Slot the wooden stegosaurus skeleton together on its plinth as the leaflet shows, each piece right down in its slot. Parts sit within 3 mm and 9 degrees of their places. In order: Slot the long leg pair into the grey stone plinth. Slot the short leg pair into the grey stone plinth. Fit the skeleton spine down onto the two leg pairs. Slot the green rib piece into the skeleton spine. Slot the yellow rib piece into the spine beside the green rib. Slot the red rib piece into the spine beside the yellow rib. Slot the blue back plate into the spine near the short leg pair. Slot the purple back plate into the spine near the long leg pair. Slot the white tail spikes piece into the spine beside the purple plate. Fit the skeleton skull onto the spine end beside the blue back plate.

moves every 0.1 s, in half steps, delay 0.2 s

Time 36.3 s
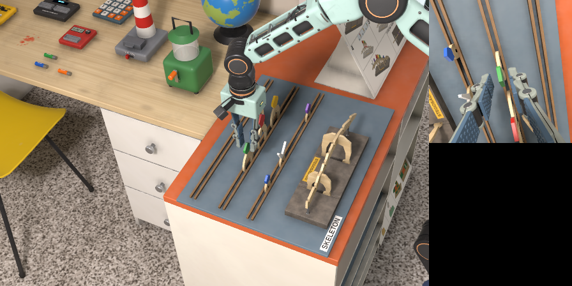C547 R501792519500600500412500547026e574676503

hold
R500500500500500500474
hold
hold
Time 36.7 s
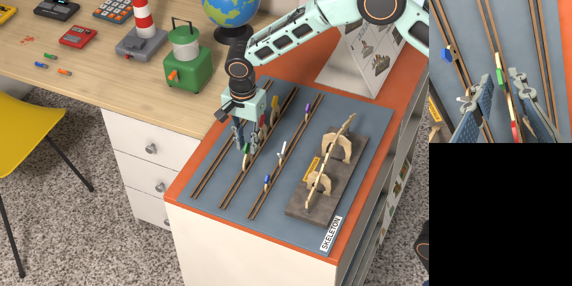C547 R501793519500600500412500547024e574676503

hold
hold
hold
hold
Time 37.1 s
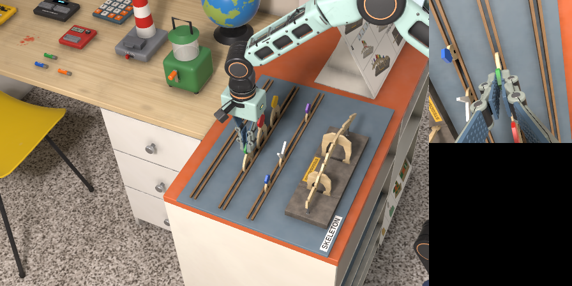C547 R501793519500600500412500547005e573676503

hold
R500482500500502500500
R504462498500504500500
R516450492500516500500
R529446486500528500500
R536450483500532500500
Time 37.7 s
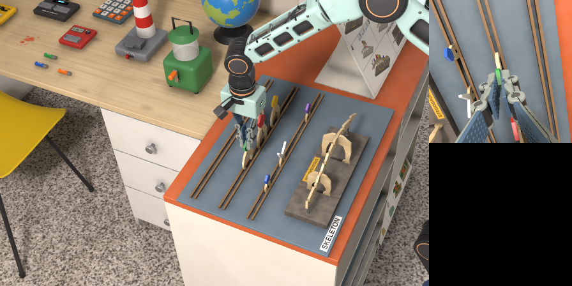C547 R502787518500600500413500550005e576671501

R538454482499534498500
R538458482499536498500
R538460482499536498500
R538470482499536498500
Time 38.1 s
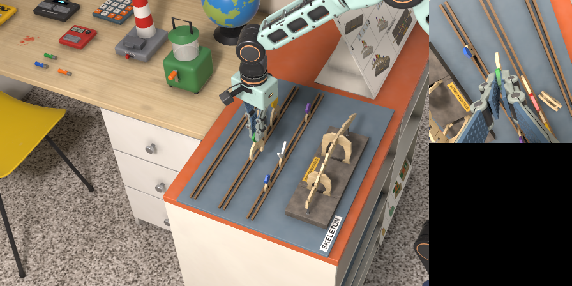C547 R510777515500600500428500570005e584660496

R538480482499536498500
R538484482499536498500
R538486482499536498500
R538486482500536500500
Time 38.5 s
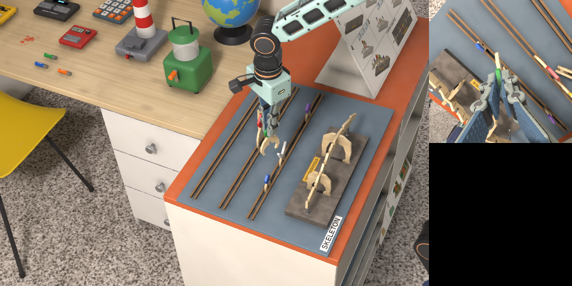C547 R518771511500600500450500587005e590652490

R538486482500536500500
R538486482499536498500
R538488482499536498500
R539488483499534498500
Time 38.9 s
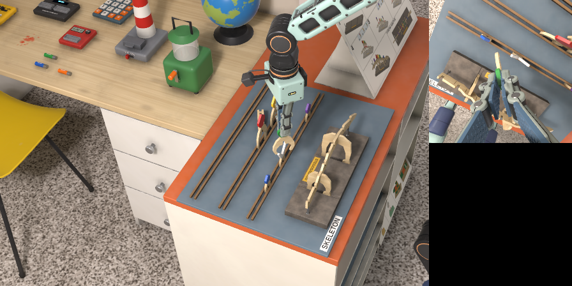C547 R527768506500600500476500597005e597647485

R539486483499536498500
R538486482500536500500
R537486480500536500500
R538488482499536498500
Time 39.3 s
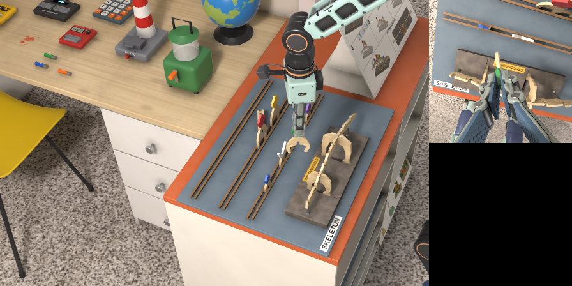C547 R535765503500600500504500600005e603642480

R538492482499534498500
R538498482499534498500
R534504483499532498500
R525512488500526500500
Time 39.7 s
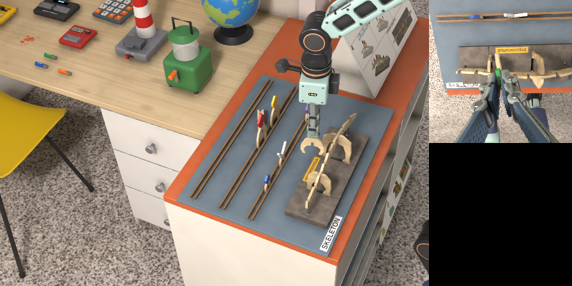C547 R544763499500600500531500595005e610639476

R516518492500518500500
R509514496
hold
hold
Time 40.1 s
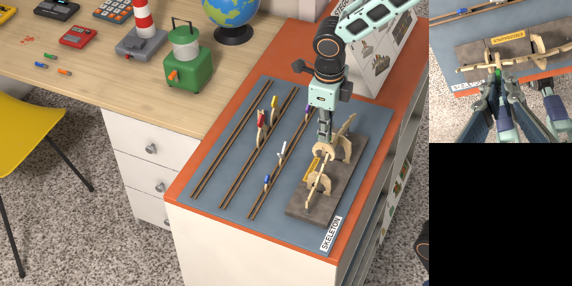C547 R549765496500600500547500588005e611638475

hold
R500514500
R501530502
R501538502
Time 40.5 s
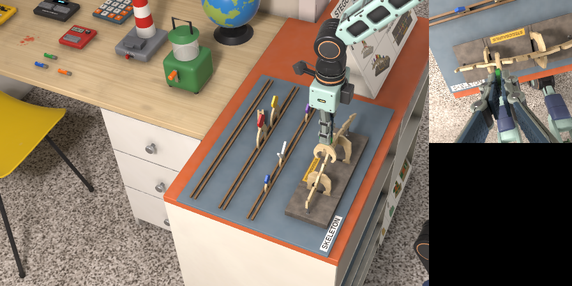C547 R549767496500600500547500589005e610638475

R500536500
R502528499
R500518500498500501500
R500512500
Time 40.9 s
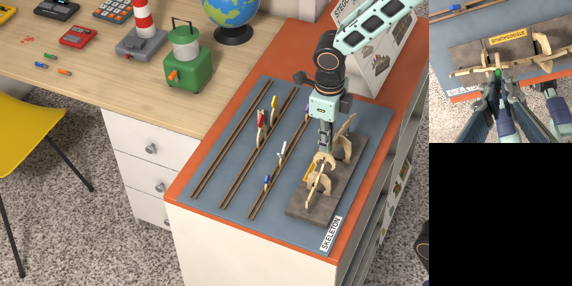C547 R549774496500600500546500589005e605640477

R500514500
R500518500
R500520500
R500522500
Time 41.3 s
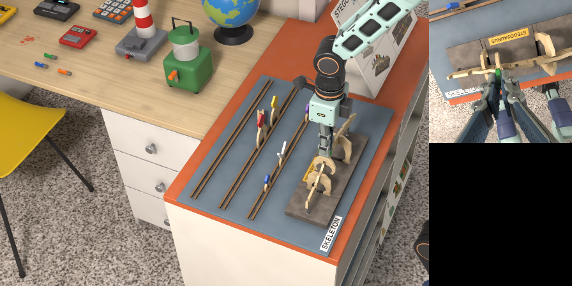C547 R549778496500600499547501589005e603642478

R500520500
R502512499
hold
hold
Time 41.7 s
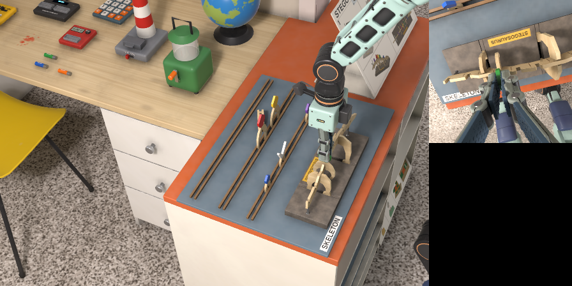C547 R549782496500600499547501589005e601643479

hold
R500500500500500500510
hold
hold
hold
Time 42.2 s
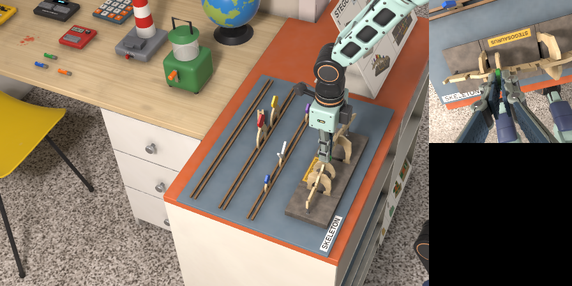C547 R549782496500600499546501589009e601643479

hold
hold
R500482500
R499464503500502500500
R494454514500512500500
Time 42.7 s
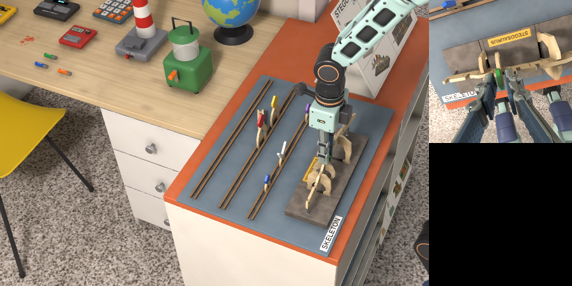C547 R549781496500600499547501589016e602642479

R487458528500522500500
R482476540500528500500
R480496550502534499510
R479508553502538499500
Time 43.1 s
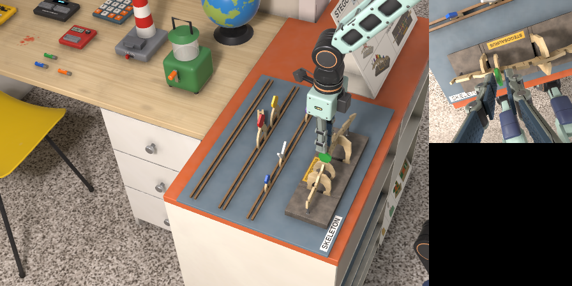C547 R547772500499600499556501583016e605641478

R478510551500536500500
R478508551500536500500
R479506553500538500500
R480506550500538500500
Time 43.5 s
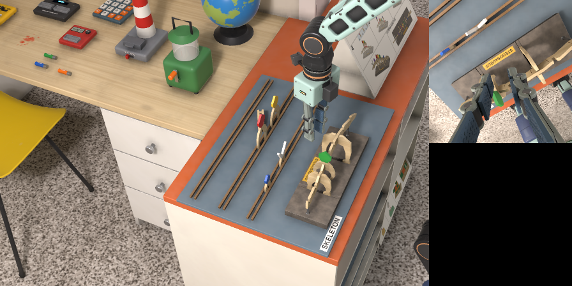C547 R542773512500600499577501564026e599645482

R480508550502536499500
R478508551503536501500
R478508551501536502500
R480506550501536502500
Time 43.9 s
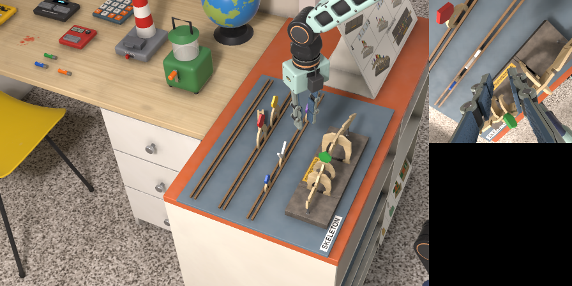C547 R537775523500600499592500539026e592650486

R479506553500536500500
R478508551500536500500
R478508551503536501500
R480506550503536501500
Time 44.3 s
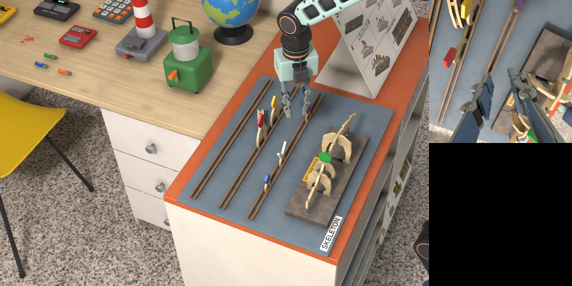C547 R532776535500600499599500512026e586656491

R478508551500538500500
R479508553500538500500
R478508551501536502500
R480506550501536502500
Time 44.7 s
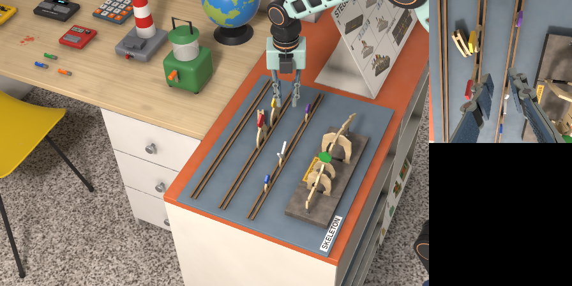C547 R527778546500600499599499483026e580663495

R481508547500534500500
R484506536502526499500
R490504525503518501500
R496500511501508502500
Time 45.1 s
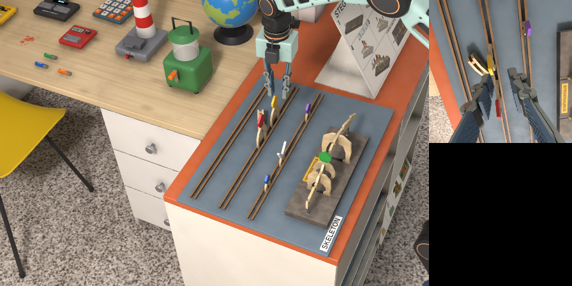C547 R523780556501600499591499458026e576671500

R499500503
hold
hold
R500510500
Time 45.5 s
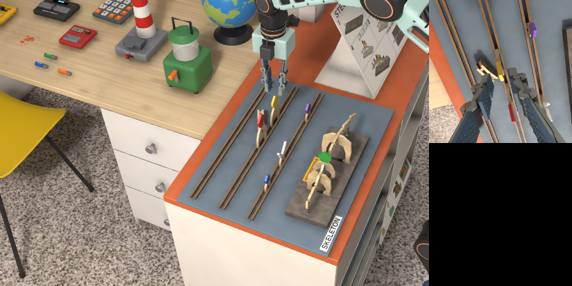C547 R522780558500600499588500453026e576672501

R498520501
R498534501
R498540501
R499534498
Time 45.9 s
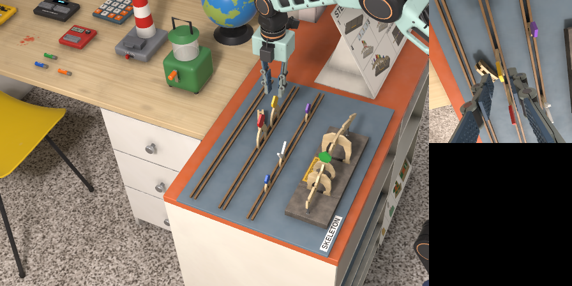C547 R522783558500600499588500453026e574674502

R499526498
R500514500
hold
hold
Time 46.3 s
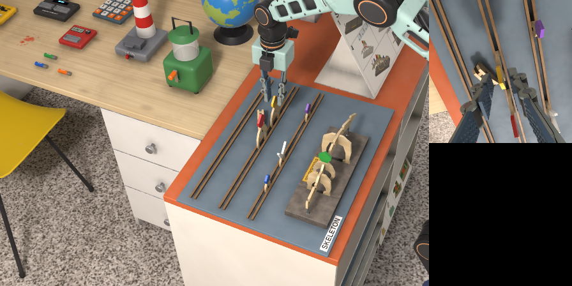C547 R521790558500600499588500453026e573677503

R502500499500500500474
hold
hold
hold
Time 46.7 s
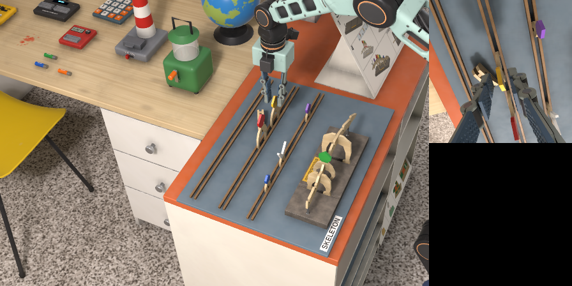C547 R522790558500600499588500453019e573677503

hold
hold
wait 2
R499482498500498500500
R502464495500494500500
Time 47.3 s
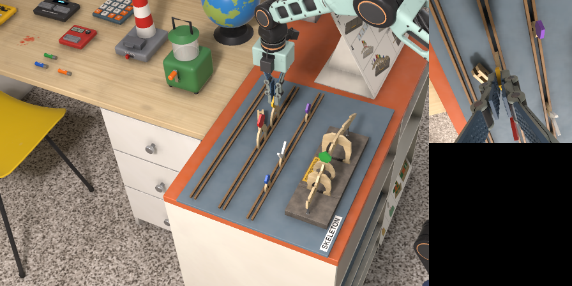C547 R522790558500600499588500453005e573677503

R510456480500484500500
R519460466500474500500
R522464458500468500500
R524472457499464498500
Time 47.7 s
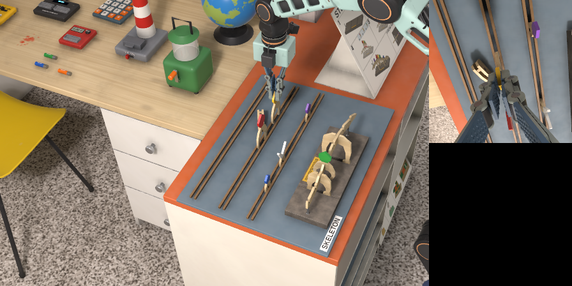C547 R523783555499600500592500461005e577669499

R523476456499464498500
R523476456499464498500
R523474456499466498500
R523474456499466498500
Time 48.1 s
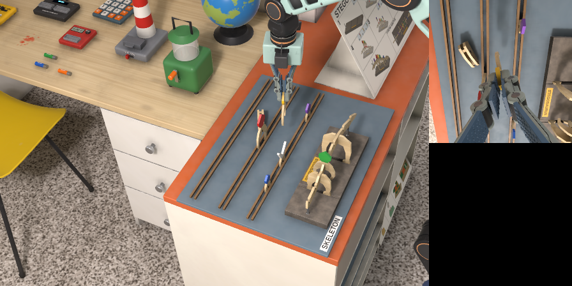C547 R528776546499600500599501487005e584659494

R524474457499464498500
R523474456499464498500
R523476456499464498500
R523476456497464499500
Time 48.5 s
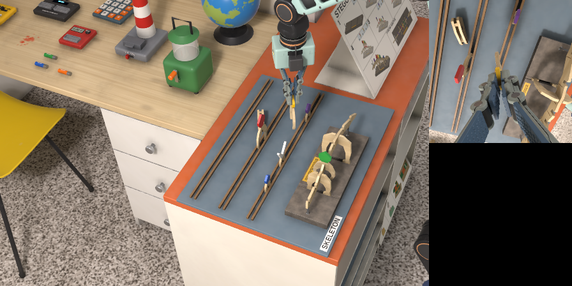C547 R534771536500600500599500515005e591651488

R525474455497464499500
R524474457500466500500
R522474454500464500500
R523474456499464498500
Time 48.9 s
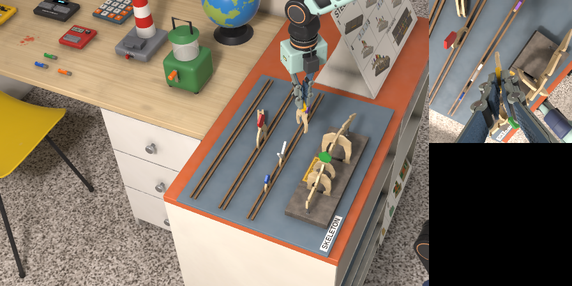C547 R540764525499600500590500544005e600645484

R524476457499464498500
R523476456499466498500
R525478455499466498500
R523484456497464499500
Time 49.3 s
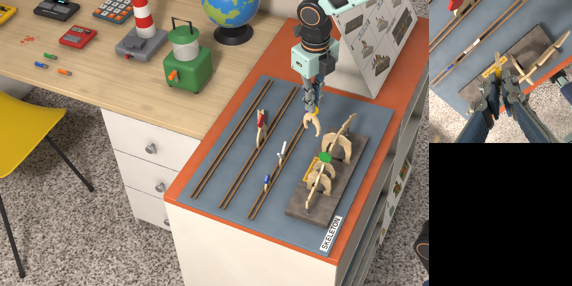C547 R544759516500600500576500565005e608640479

R522496458498466501500
R521506461500468500500
R516516468499474498500
R510520480499484498500
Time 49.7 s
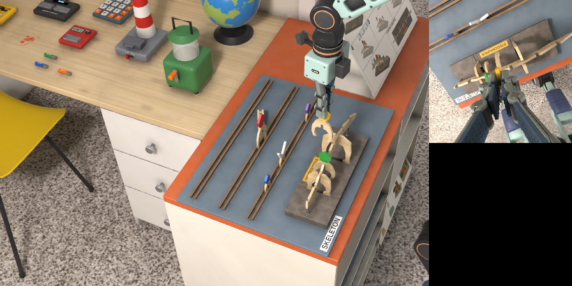C547 R550757506499600500554500584005e615637475

R506514490
R501504497498498501500
hold
R500500500500500500500
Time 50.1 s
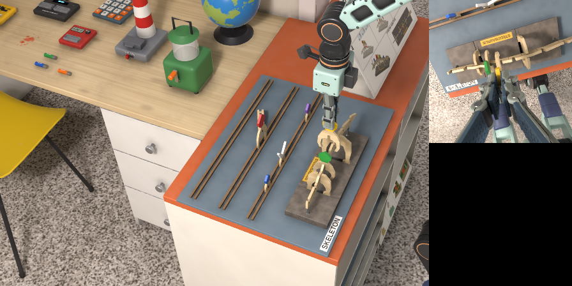C547 R552760503500600499547501588005e615637475

hold
hold
R501516502
R503534501
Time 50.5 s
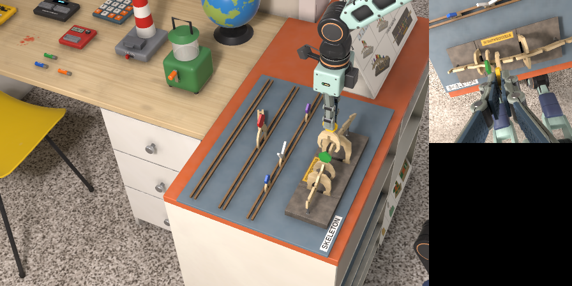C547 R552760503500600499547501588005e615637475

R503546501
R503546501
R502534499
R500522500
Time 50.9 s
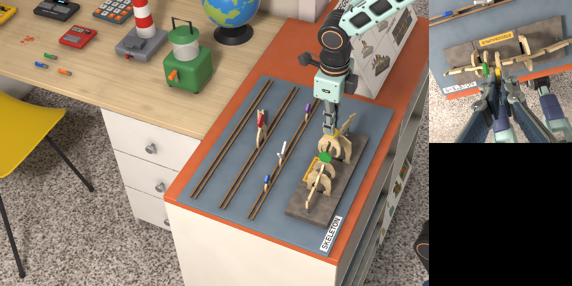C547 R552768503500600499547501588005e610639477

R500516500
R500514500
R500516500
R500522500
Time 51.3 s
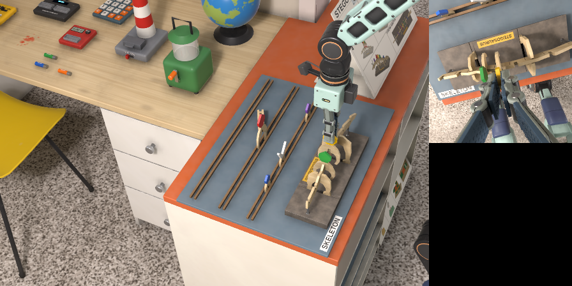C547 R552773503500600499547501588005e607640478

R500524500
R500520500
R500512500
hold
